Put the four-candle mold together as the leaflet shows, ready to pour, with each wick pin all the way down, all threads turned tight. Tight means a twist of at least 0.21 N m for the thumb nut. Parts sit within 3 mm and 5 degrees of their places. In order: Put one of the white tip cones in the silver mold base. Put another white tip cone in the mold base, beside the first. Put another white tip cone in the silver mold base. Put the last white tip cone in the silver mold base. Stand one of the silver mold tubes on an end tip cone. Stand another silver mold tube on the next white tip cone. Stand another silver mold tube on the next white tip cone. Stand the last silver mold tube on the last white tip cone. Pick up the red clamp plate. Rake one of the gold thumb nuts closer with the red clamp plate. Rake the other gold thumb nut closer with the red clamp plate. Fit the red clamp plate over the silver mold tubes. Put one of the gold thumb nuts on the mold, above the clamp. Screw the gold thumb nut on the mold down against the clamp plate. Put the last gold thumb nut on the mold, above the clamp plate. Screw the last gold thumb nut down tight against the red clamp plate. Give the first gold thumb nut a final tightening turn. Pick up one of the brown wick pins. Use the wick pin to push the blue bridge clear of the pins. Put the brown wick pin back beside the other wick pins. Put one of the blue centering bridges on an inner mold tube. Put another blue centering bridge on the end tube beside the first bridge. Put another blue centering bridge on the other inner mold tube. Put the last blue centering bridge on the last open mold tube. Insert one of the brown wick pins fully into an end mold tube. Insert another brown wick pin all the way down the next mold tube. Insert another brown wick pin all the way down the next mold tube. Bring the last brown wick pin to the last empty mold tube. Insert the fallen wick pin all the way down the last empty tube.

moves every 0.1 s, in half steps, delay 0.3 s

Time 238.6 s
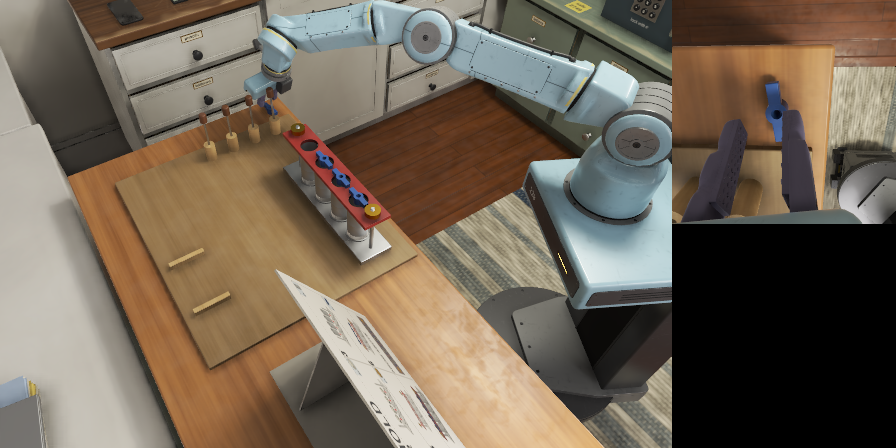C550 R457704519477594524572500569028e544638481

hold
R501508503
R501514506500502500500
R501518503
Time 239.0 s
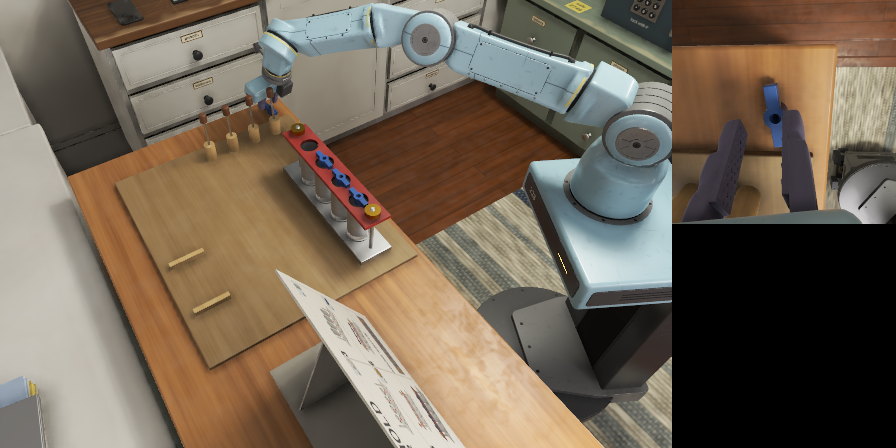C550 R457706519477594524572500569028e544639482

R498516499
R497512498
hold
R500500500
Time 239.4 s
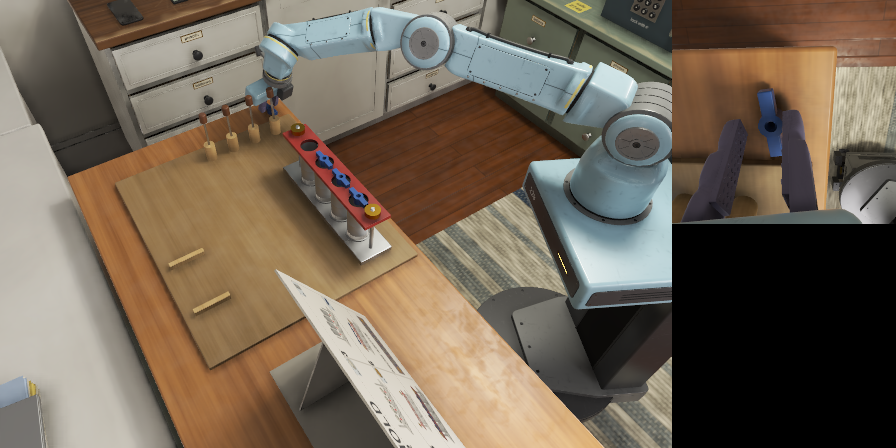C550 R457708520477594524573500568028e544641482

R500498500500500500482
hold
hold
hold
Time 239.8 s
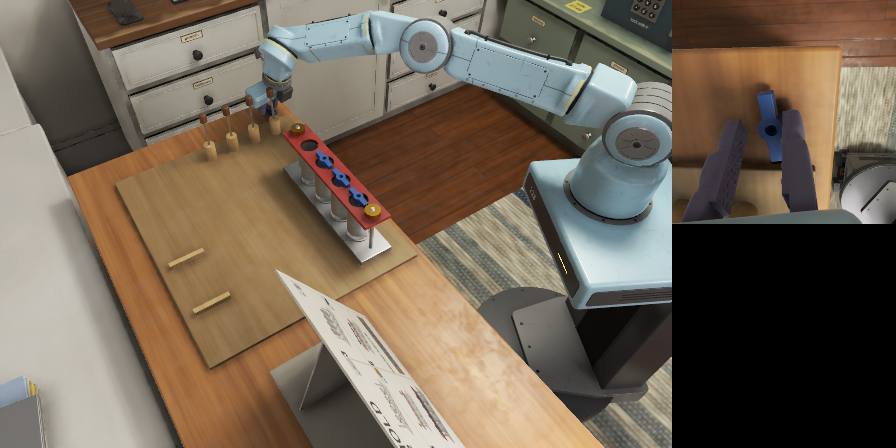C550 R456710520477594524573500568028e543643481

hold
hold
hold
hold
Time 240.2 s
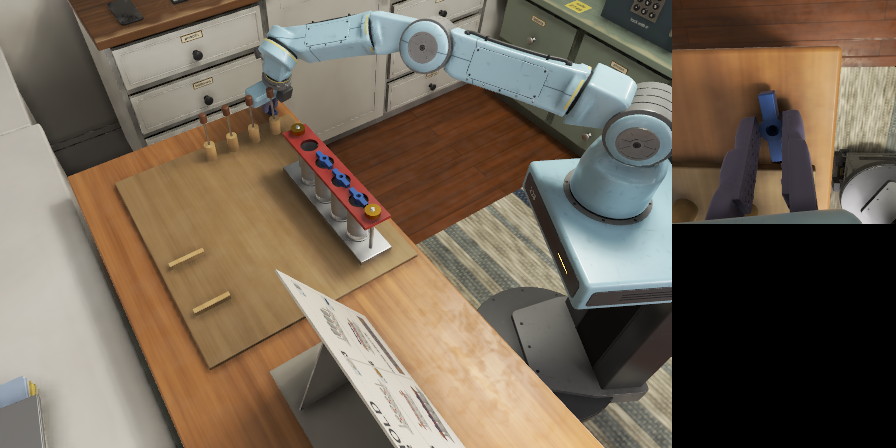C550 R456710520477594524573500568017e543643481

R500486500
R500466500
R502438501
R503418499
R506404490
R511406476
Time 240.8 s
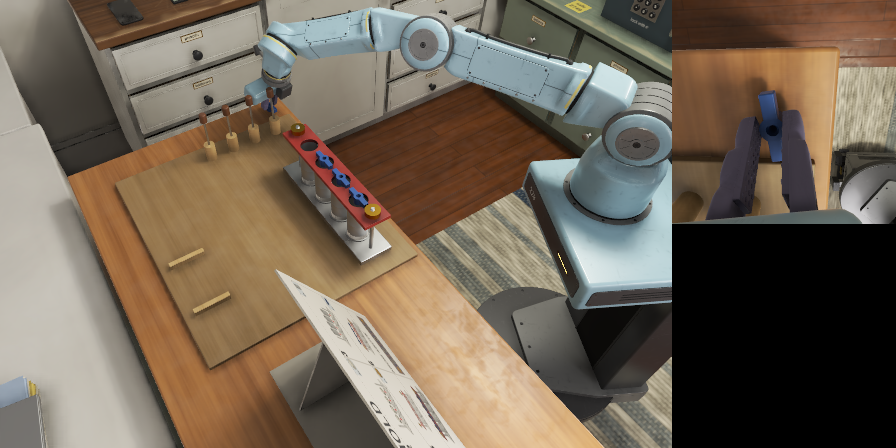C550 R456708520477594524573500568017e544640481

R520416458500504500500e528408494
R527432439
R533448422500504500500
R537466412500506500500
